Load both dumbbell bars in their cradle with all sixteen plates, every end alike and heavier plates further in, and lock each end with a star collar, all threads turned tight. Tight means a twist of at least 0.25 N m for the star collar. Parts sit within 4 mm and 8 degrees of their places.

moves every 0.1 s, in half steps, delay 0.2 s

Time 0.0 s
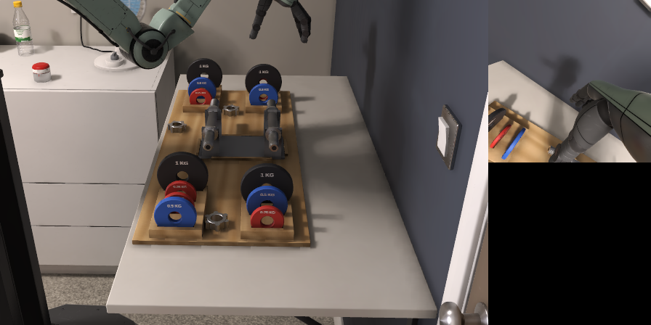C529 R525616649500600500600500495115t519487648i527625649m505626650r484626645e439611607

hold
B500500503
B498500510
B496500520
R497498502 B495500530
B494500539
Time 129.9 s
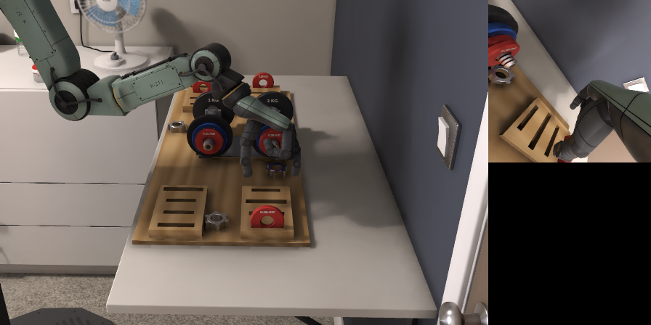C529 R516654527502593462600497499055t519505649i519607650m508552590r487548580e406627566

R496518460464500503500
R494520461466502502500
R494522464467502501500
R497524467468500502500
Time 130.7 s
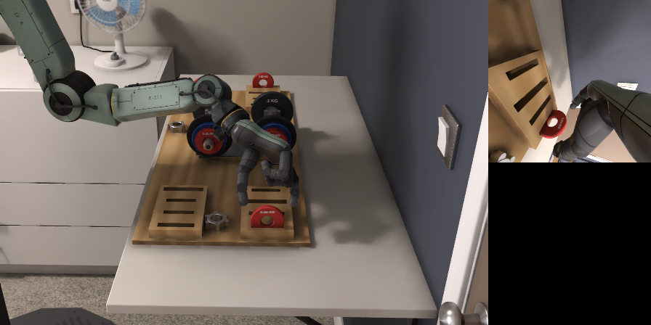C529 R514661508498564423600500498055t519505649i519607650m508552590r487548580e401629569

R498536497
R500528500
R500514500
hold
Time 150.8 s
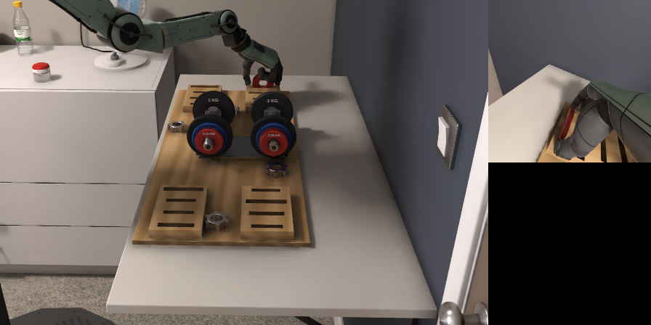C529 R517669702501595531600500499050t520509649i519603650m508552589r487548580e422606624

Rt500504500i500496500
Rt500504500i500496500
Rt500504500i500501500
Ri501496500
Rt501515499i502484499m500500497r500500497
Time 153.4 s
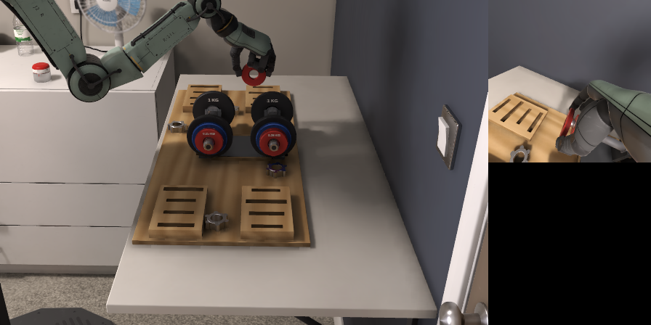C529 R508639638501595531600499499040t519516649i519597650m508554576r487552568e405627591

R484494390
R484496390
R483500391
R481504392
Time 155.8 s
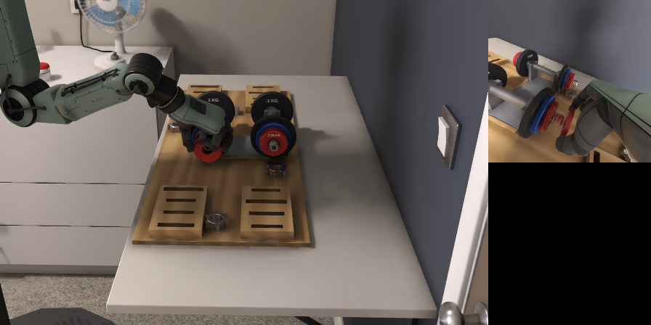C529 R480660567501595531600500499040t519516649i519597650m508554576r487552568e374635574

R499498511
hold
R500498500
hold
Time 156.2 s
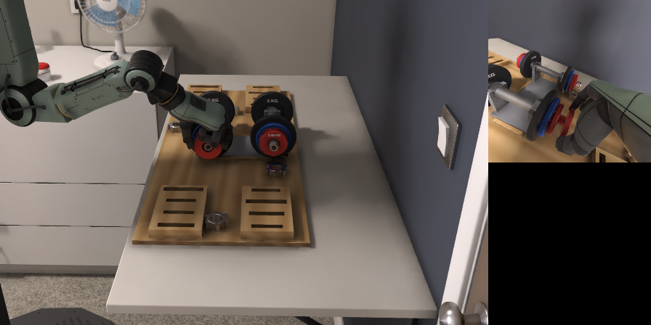C529 R480659570501595530600500499040t519516649i519597650m508554576r487552568e373635575

hold
R499498506
R500498513
R499498521
R500498526
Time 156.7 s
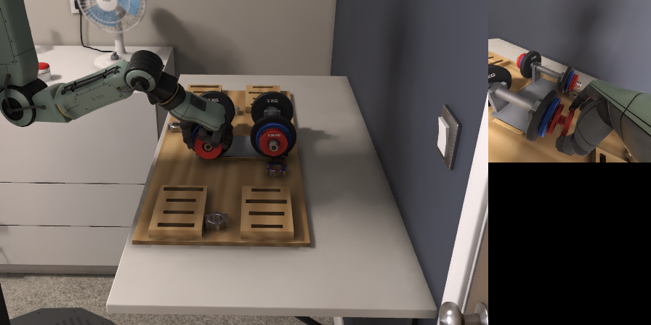C529 R480659570501595531600500499040t519516649i519597650m508554576r487552568e372635575

R499498521
R500496516
hold
hold
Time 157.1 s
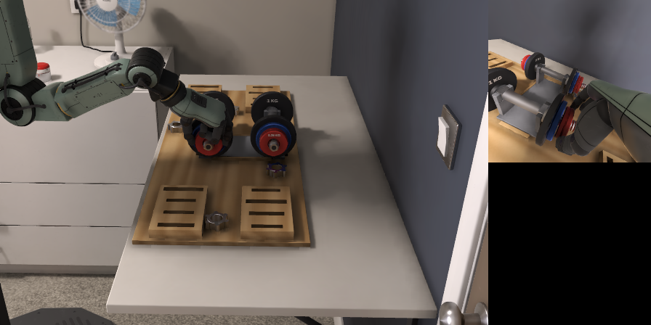C529 R480659575501595530600500499040t519516649i519597650m508554576r487552568e371635576

hold
R500500503t502515498i502484498
Rt501500500i500499500
R498498501t500499500i500501500
R500498500
R499498498i500501500
R499498496t501500500
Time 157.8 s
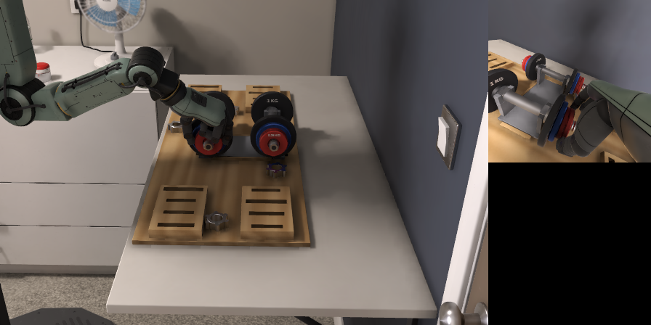C529 R480659576501595531600500499043t518514649i518599650m508554576r487552568e371635576

R500494490t500496500i500504500m500500501r500500501
R500492484t501491500i501508500m500499506r500498505
R499492480500502500500i501508500m500500507r500497508
R501494479500504503500t501495500i501503500m500500507r500497508
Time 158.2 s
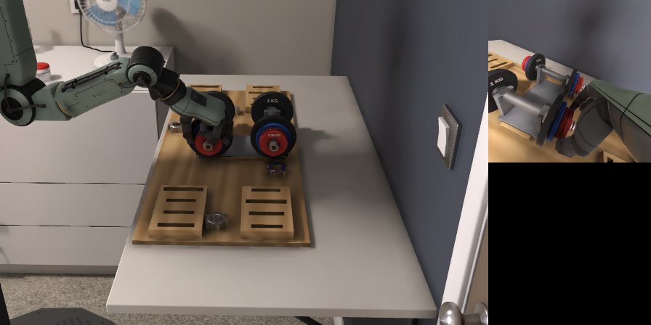C529 R480659575501595531600500499045t518513649i518601650m508554576r487552568e372635576

R501494479498508504500m500500506r500499506
R501496482498512504500t501500500m500499506r500499504
R501498489497510502500t500501500
R501500494497508502500m500499503
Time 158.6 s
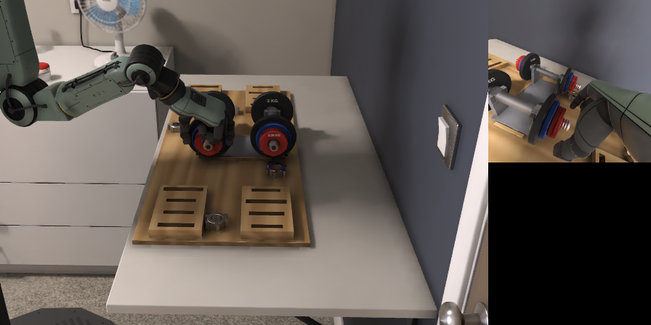C529 R480657571500595531600501496056t519505649i519607650m508554584r487549576e373635575

R500500497
hold
hold
hold
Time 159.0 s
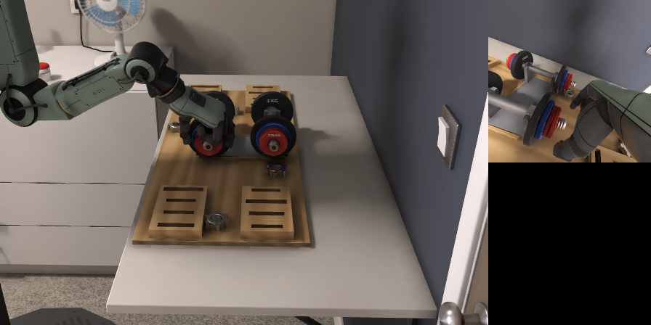C529 R480657568500596529599503489055t519506649i519607650m508553589r487548579e373635575

hold
Re494490502
R500502500e490480503
R500502500e488472504
Re488470504
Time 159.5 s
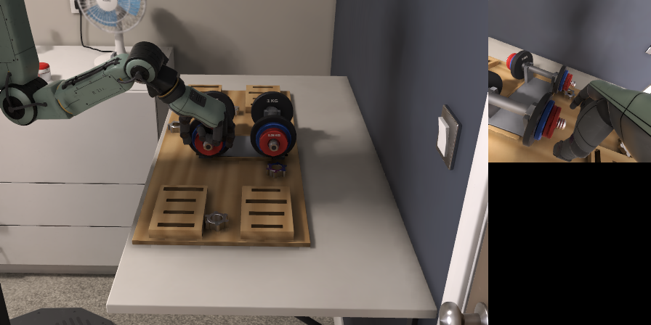C529 R480657568501596529599503489055t519506649i519607650m508552590r487548579e373634575

Re490470503
R500500500e490474503
R500498500e494480502
hold
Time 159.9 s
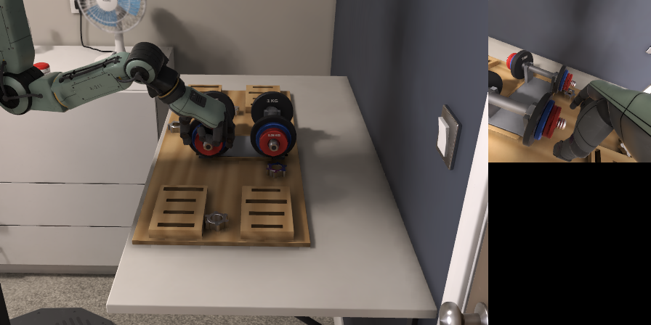C529 R480657568500596529599503489055t519506649i519607650m508552590r487548579e371628576

hold
hold
hold
R499498496500504500500
R501498492498510501500
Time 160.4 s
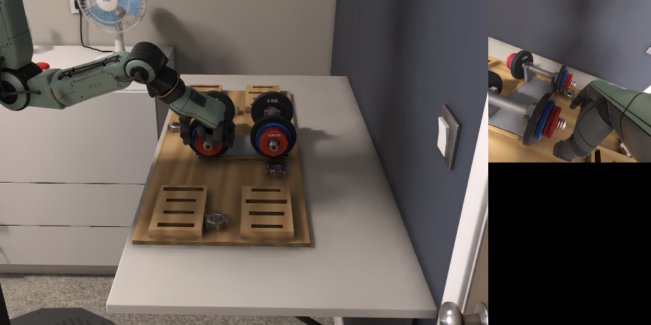C529 R480657568500596529599503489055t519506649i519607650m508552590r487548579e370625576

R502500486497516505500
R501500479496522508500
R503500475495528509500
R504500473492532509500
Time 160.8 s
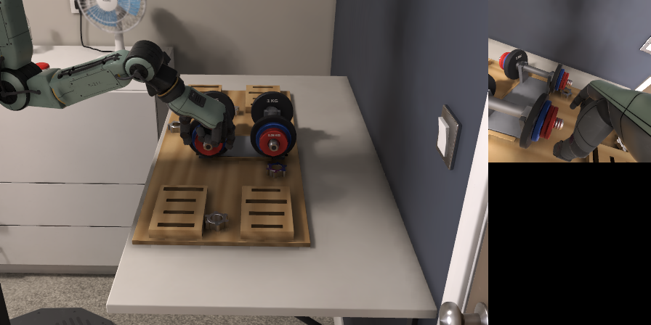C529 R480657566501596528598504482055t519506649i519607650m508552590r487548579e370625576

R504500476492532509500
R504500476493532511500
R506502475493532511500
R504502476492532509500
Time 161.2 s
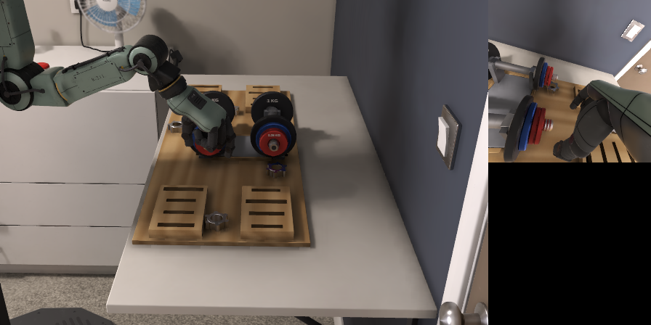C529 R481657560500597523591510459055t519506649i519607650m508552590r487548579e372625576

R504504476492532509500
R504502476493532511500
R504502476493532511500
R504504476493532511500
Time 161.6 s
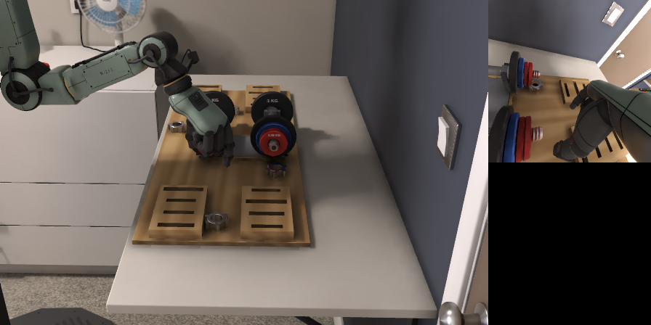C529 R481657555498598519579513440055t519506649i519607650m508552590r487548579e376625575

R504506476493532511500
R506506475493532511500
R506504475493532511500
R506504475492532509500
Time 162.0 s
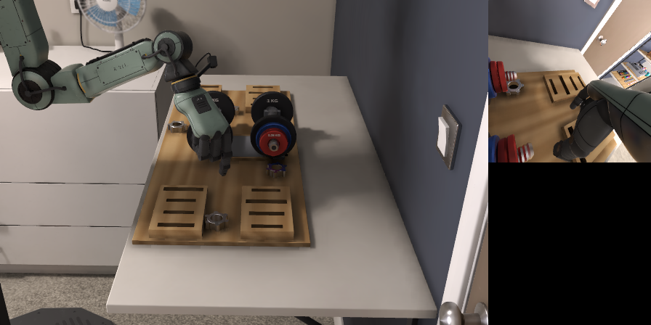C529 R482659549495599515557515419055t519506649i519607650m508552590r487548579e384624575

R506506475492532509500
R504506473493532511500
R506506472493532511500
R506508472493532511500
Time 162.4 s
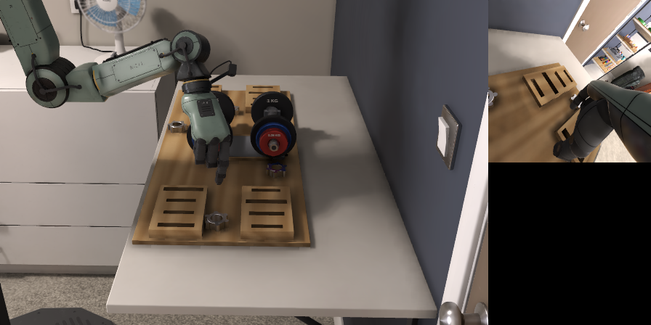C529 R483660543491599512534514407055t519506649i519607650m508552590r487548579e392622574

R505508471493532511500
R506508469493530511500
R506510469495532509500
R507510467495532509500
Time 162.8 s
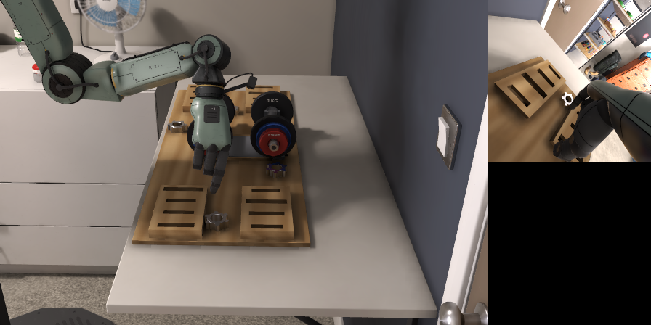C529 R484662537486598510508511401055t519506649i519607650m508552590r487548579e402619572

R507512464493532511500
R507512461493532511500
R508514458493530508500
R508514455493526508500
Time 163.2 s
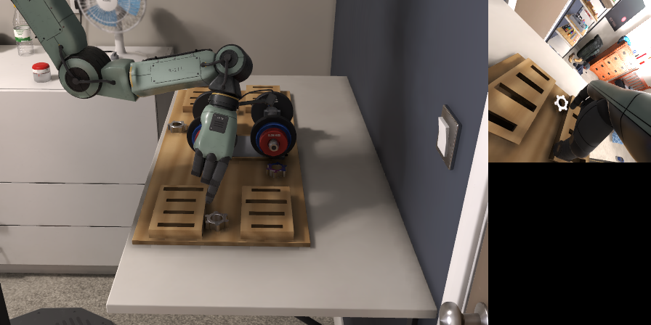C529 R485664529480598510482507402055t519506649i519607650m508552590r487548579e414614569

R506514457495518507500
R504514461497512502500
R504512466
R503508475
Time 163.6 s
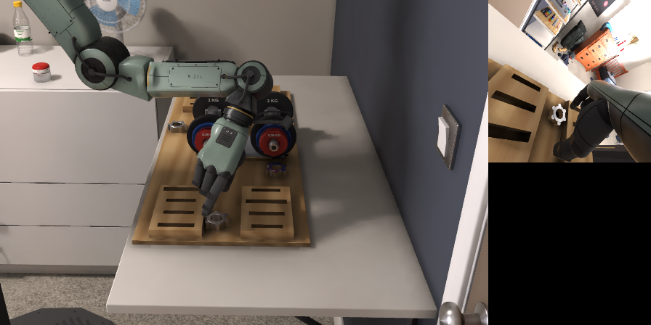C529 R487667521477597510464501407055t519506649i519607650m508552590r487548579e424607564

R502504486
hold
R500500500
hold
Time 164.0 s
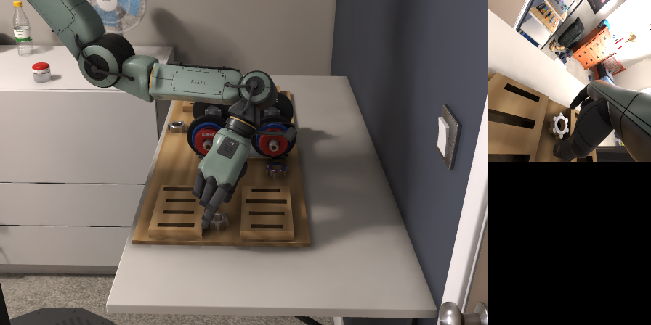C529 R487670514476597510461500408055t519506649i519607650m508552590r487548579e427604561

Rt500502500i500498500
R498504501t500505500i500495500
R498508501t500505500
R500512500t500505500i500495500
R501512502t500504500i500495500
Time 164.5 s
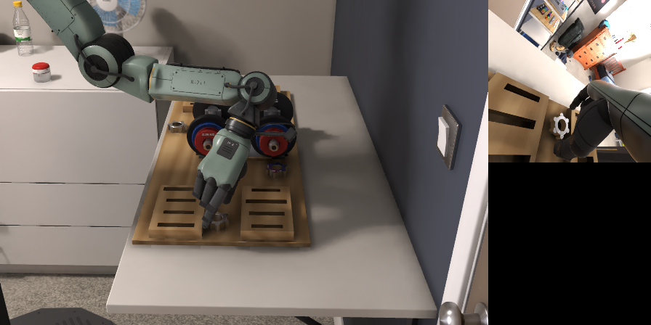C529 R487670514476597510461500408050t519509649i519604650m508552590r487548579e427605561

R501512502t500504500i500495500
R500512500t500504500i500495500
R500512500t500504500i500495500
R500512500t500504500i500495500
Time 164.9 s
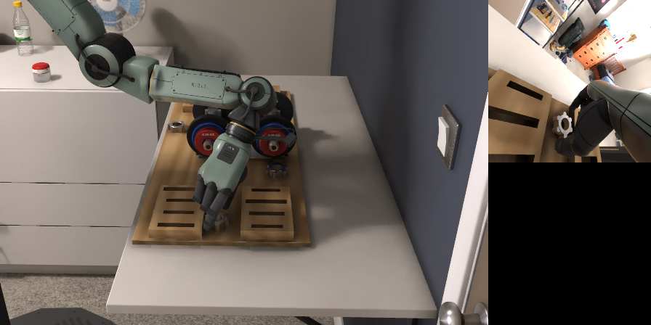C529 R488673514476597510461500408042t519514649i519598650m508552590r487548579e427604561

R500512500t500504500i500495500
R498510501t500504500i500495500
Rt500504500i500495500
R500502500t500504500i500495500
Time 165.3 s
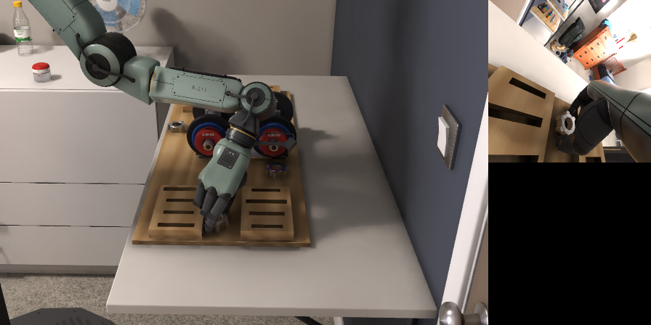C529 R488676514476597510461500408034t519518649i520592650m508552590r487548579e428604560

Rt500504500i500495500
Rt500504500i500494500
Rt500504500i500494500
R500502503t500504500i501493500
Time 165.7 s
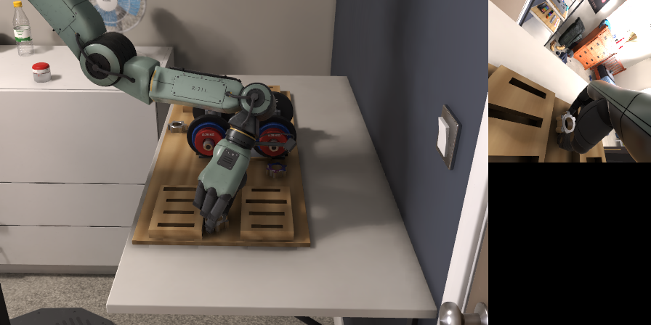C529 R488676514476597510461500408028t519523649i519588650m508552590r487548579e428604560

Rt500499500i501492500
R498502501501500502500i501492500
Rt500501500i501495499
R501504502t501513498i502487496m500500498r500501499
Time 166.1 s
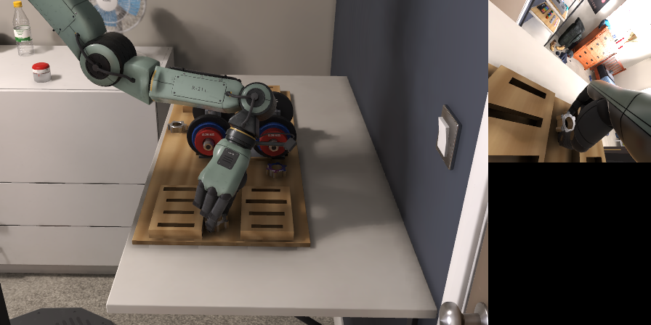C529 R488676514476597510461500408024t519525649i519585651m508552590r487548579e428604560

Rt502525495i504477493m500499496r500500497
R500500503t503531492i505470490r500500496
R500490503m500500496
R501480502502500499500t503527493i504473492m500500496r500500497
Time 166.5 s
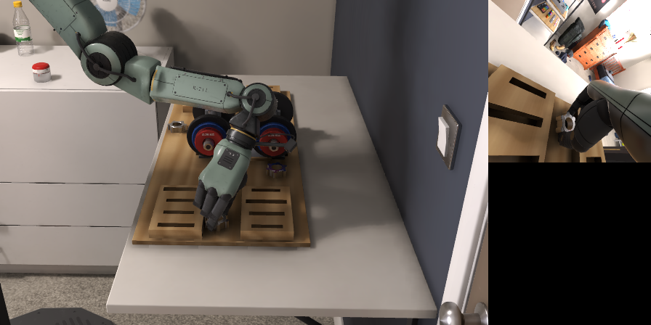C529 R488676514476596510461500408021t519526649i520581650m508552587r487548577e428603560

R501476502503498498500t502520496i503481495m500500496r500500497
R499478506505496496500t502514497i502487497m500500496r500500497
R501482507508492491500t502517496i502483495m500500496r500501497
R501484507513488487500t502520495i502480494m500500496r500501497
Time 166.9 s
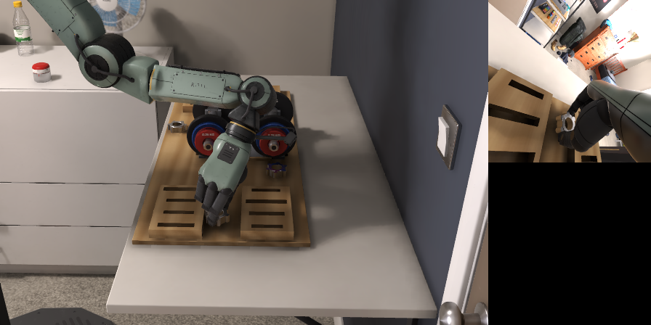C529 R488672514477597511462502408021t519526649i521581650m508552582r487548573e427605561

R499486508516486488500t502524494i503478493r500501497
R497486510517486486500t502526493i504475492m500501498r500501497
R499488511518486483500t503529492i505472491
R497490512519484482500t503530491i505471490m500502499r500502499
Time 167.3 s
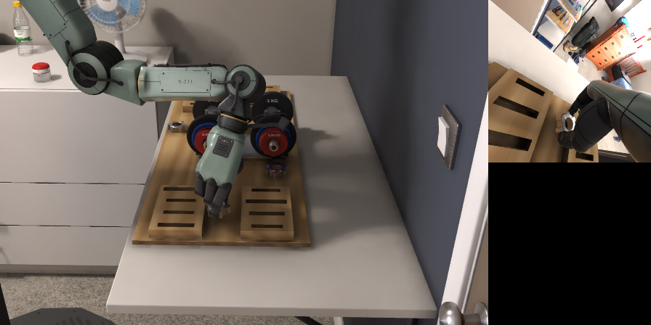C529 R488669517485597519471514405021t520526649i520581650m508552578r487549569e420609561

R497492512522482483500m500501499
R498492514522482483500m500501499
R497492515521482481500
R494492515522480480500
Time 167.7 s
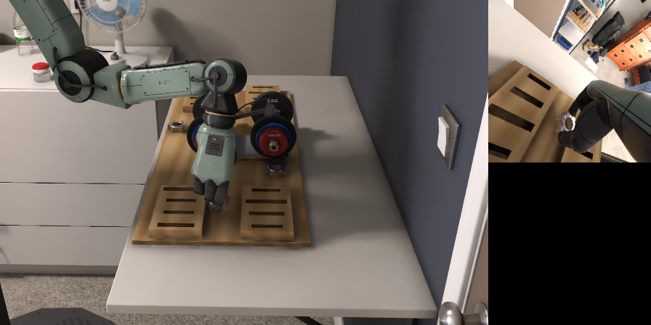C529 R488667520494594533487532406021t520527648i521581650m508554576r487551568e412613561

R494494515522480480500
R495494517522482480500
R497494515522482480500
R497496515522482480500
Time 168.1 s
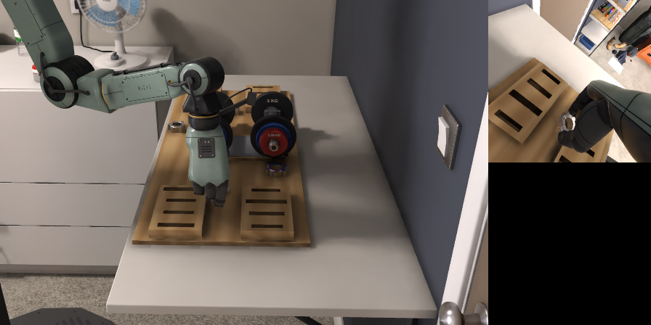C529 R488665524501589546504546411021t520527648i521581650m508554576r487552568e405617560

R495496517522480480500
R495496519522480480500
R495498519523482481500
R497498518523482481500
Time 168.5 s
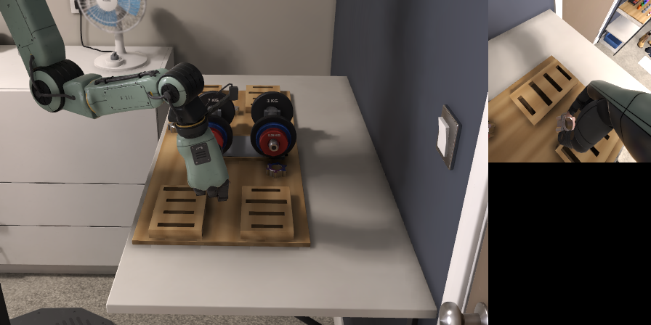C529 R487664529506578562528559424021t520527648i521581650m508554576r487552568e399619559

R495498519522480480500
R495498522522480480500
R496500524522482480500
R496498524522482480500
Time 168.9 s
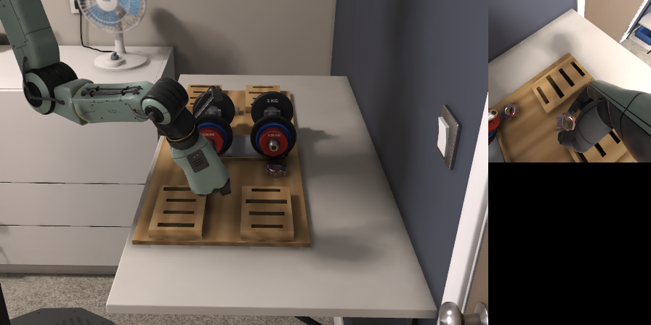C529 R486663534507565576548565440021t520527648i520581650m508554576r487552568e395619557

R494498525523482481500
R497500525523482481500
R497500528522480480500
R496500531522480480500
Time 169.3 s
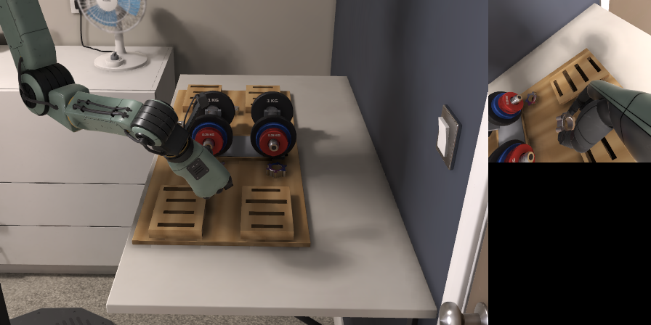C529 R485662540503550587565565460021t520527648i520581650m508554576r487552568e393620556

R495502535522482480500
R491502537522482480500
R491500540522482483500
R492500542519484485500
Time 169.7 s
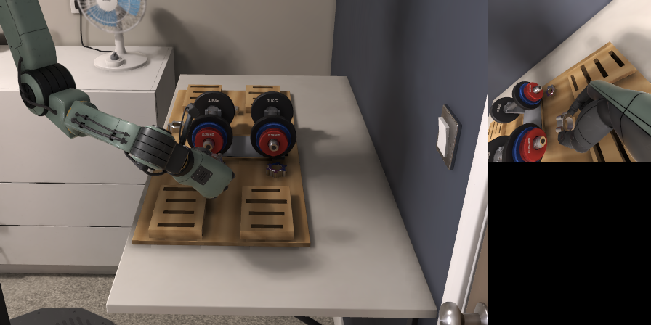C529 R484662548496534594579558482021t520527648i520581650m508554576r487552568e394619554

R491502540513490487500
R488502540508494494500
R489502534503496498500
R490500526
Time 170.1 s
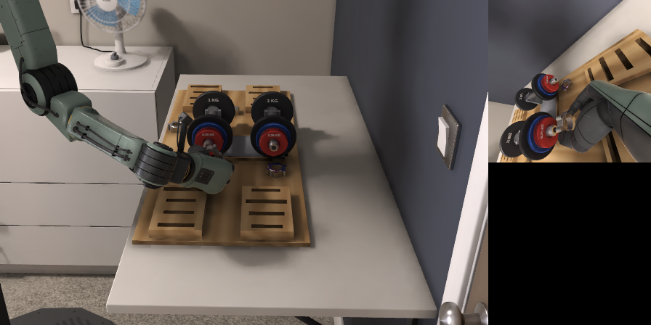C529 R482662557489523597586550497021t520527648i520581650m508554576r487552568e395619554

R496500514
R499500506
hold
hold
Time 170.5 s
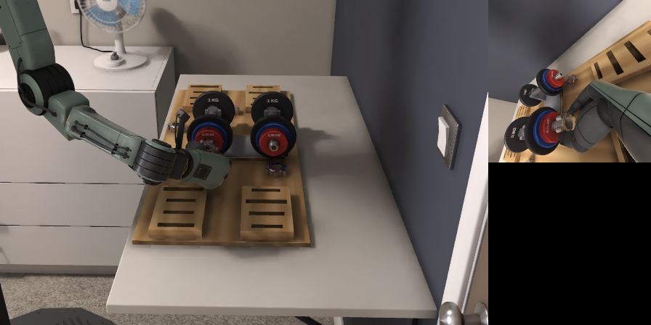C529 R480662562488523597587550499021t520527648i520581650m508554576r487552568e392620558

R501500507
R500500513
R500500516
R501500514
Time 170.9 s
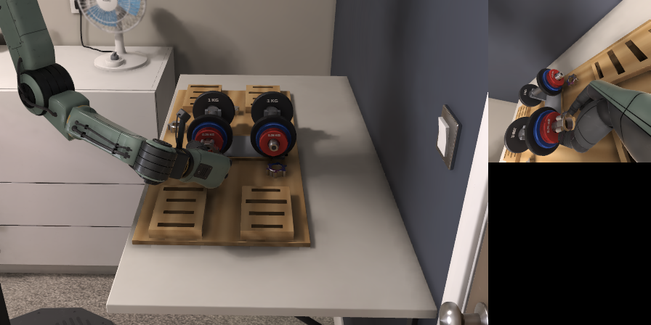C529 R480662563488523597587550499021t520527648i520581650m508554576r487552568e392620558

R502500509501500504500
R501500504500500510500
R500500503501502517500
R501500502500500523500
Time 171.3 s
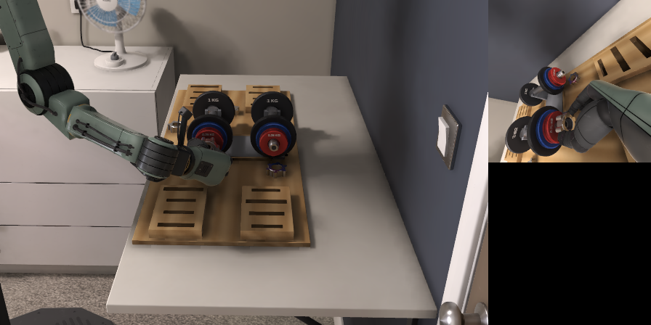C529 R481662566488522597586551499021t520527648i521581650m508554576r487552568e391621559

R501502502500500523500
R501502502500500523500
R501500502501498517500
R500500503500498510500
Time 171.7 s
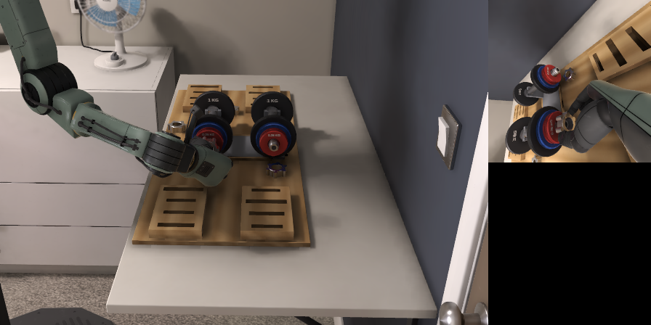C529 R481662566485520597576565498021t520527648i521581650m508554576r487552568e393620558

R498500501499500506500
hold
hold
R500500500t502523495i503478494
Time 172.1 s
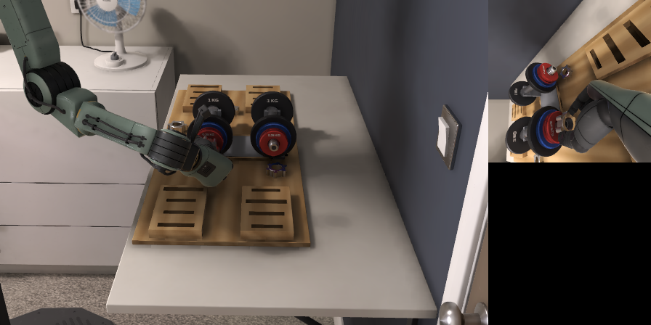C529 R481662566484518597571571499021t519527648i520581650m508554576r487552568e395619558

Rt501508499i501492499
R499500498t500499500i500501500
hold
R500498497500502503500
R503494495498506504500t500500499i500500499
R508486494498510507500t500498500i500502500
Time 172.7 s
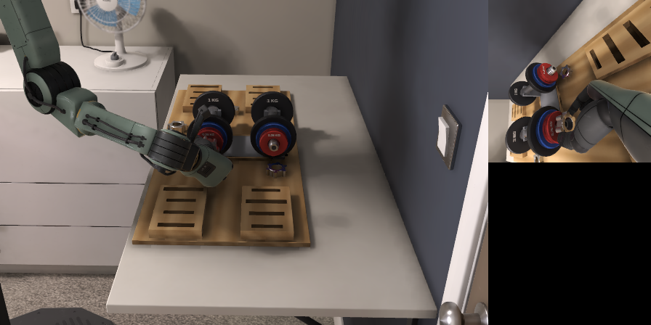C529 R481662566484518597571571499025t519525649i520583650m508554576r487552568e396619557

R512478496496514508500t501494500i500508500m500499504r500499503
R512472498496518511500t502491500i500510499m500499507r500498507
R508472504494520512500t501490500i500513499m500500507r500497508
R503474508494520512500t500493500i499509500m500500507r500498507
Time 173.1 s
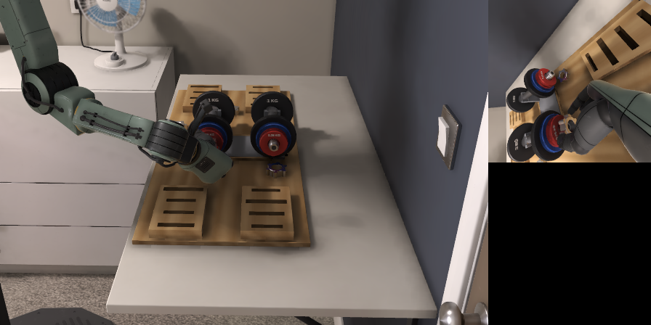C529 R483658565491520598566575490032t519520648i520590650m508553578r487551570e394620559

R502472509494518512500t500498500i500503500m500500506r500499505
R500476513496516511500i500499500m500499505
R500480513497514510500t500501500
R493490511499508506500m500500502r500500501
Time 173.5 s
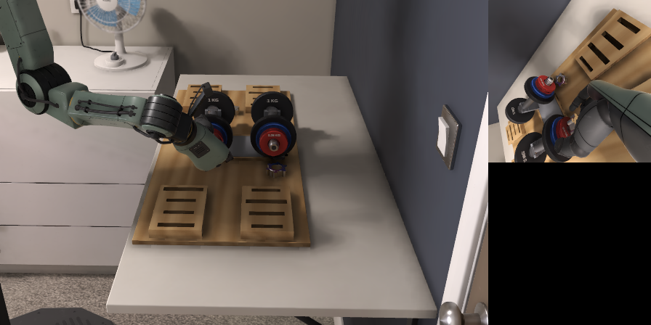C529 R484652566504525597556580477044t520512648i520599650m508553587r487548578e389622563

R488496507
R484502505500500500500
R484504502
R490510500
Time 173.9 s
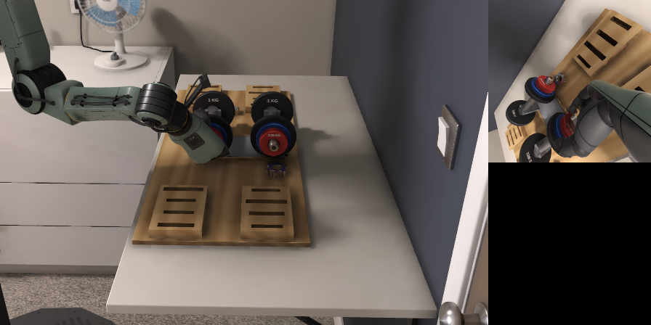C529 R483651568508526596552581474043t520513648i520599650m508553590r487548580e386623565

R498516501
R498524501501500502500
R491530502i499501500
R478530502
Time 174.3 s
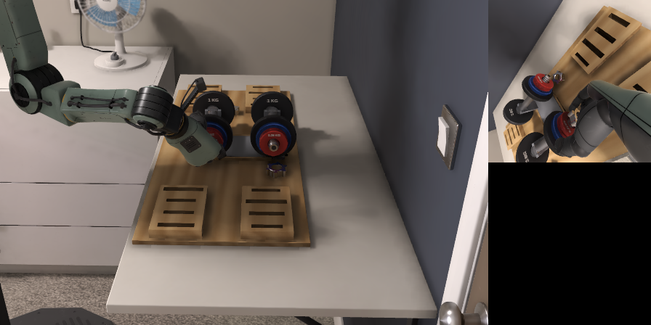C529 R481653569508526596552581474043t520513648i520598650m508553590r487548580e384623566

R466526502i498501500
R458514502
R457502504
R458486502i500496500
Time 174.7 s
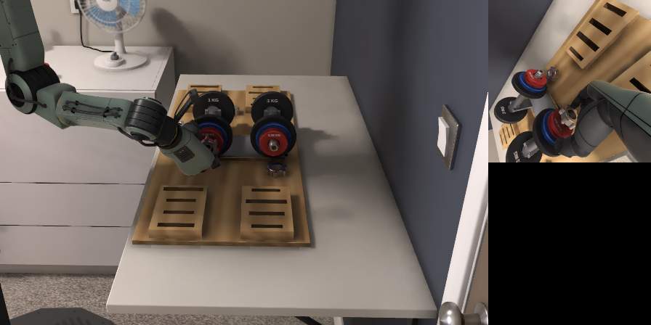C529 R476659569508525596552582474045t520513648i519601650m508553590r487548580e381624568

R466472502
R481462502i501494500
R496458501
R513458500i502494501
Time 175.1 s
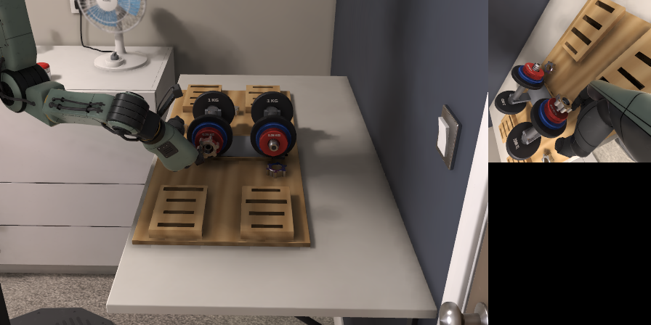C529 R468655569509526596551582473045t520513648i518602650m508553590r487548580e374625572

R530462502
R540474502
R545490502i501501500
R544506501i501503500
